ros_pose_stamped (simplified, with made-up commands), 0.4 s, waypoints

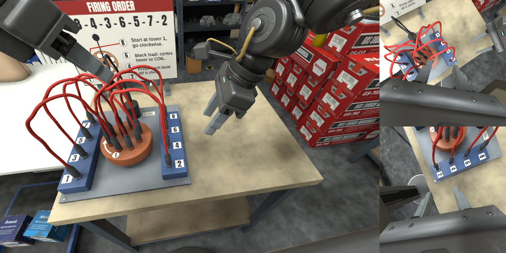R 396 -110 228, 8 37 -92, 98 -20 0, 50. L 412 95 370, 35 -36 -87, -72 -70 -1, 50. Base. Head -10 48. Camera 129 -14 513, 66 -12 -74, -18 -98 0
right_pose: {position: {x: 0.3958, y: -0.1102, z: 0.2279}, orientation: {x: -0.761, y: -0.619, z: -0.150, w: 0.123}}
right_gripper: {position: 0.0499}
left_pose: {position: {x: 0.4124, y: 0.0950, z: 0.3702}, orientation: {x: 0.889, y: -0.378, z: 0.240, w: 0.098}}
left_gripper: {position: 0.0497}
base: {forward: 0.0000, left: 0.0000, turn_left: 0.000}
head: {pan: -0.183, tilt: 0.830}

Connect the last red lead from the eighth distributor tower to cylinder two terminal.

right_pose: {position: {x: 0.3952, y: -0.1107, z: 0.2278}, orientation: {x: -0.761, y: -0.619, z: -0.151, w: 0.123}}
left_pose: {position: {x: 0.4114, y: 0.0941, z: 0.4050}, orientation: {x: 0.889, y: -0.378, z: 0.241, w: 0.097}}
